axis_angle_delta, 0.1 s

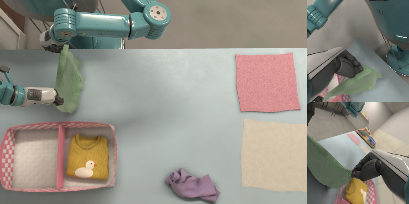R 562 88 1013, 0 14 -99, 0 99 14, 0, tips 16 38 125, 20 45 124, 6 49 126. L 359 87 999, 0 14 -99, 0 99 14, 0, tips 13 -49 120, 21 -46 123, 4 -56 126. Base. Camera 818 418 2042, -23 0 -97, 1 100 0

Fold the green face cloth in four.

right position: 0.1 -2.1 -0.5; rotation: 1.00 -0.06 0.00 1.8; thumb: 0.3 3.3 -1.6; index: -0.1 -1.6 -0.8; middle: -0.1 -1.3 -0.7
left position: 0.0 -2.0 -0.6; rotation: 0.97 -0.01 0.25 1.8; gripper: 0.1; thumb: 0.6 -1.8 -1.1; index: -0.1 1.1 -0.6; middle: 0.0 1.2 -0.6
base: 0.0 0.0 0.0
